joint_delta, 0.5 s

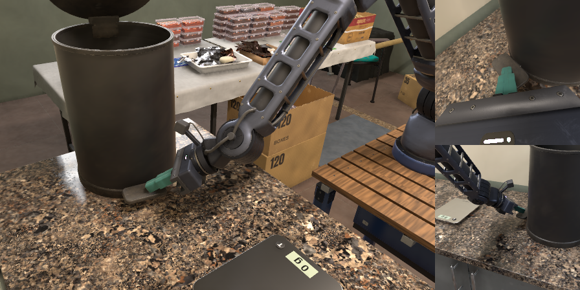R joints -76 39 7 101 -115 31 -48, 372 784 53, 53 64 -56, 77 -64 0, 0. Camera -191 1058 537, 67 -54 -52, -61 -79 4

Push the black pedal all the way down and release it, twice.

R498489498498520494480500
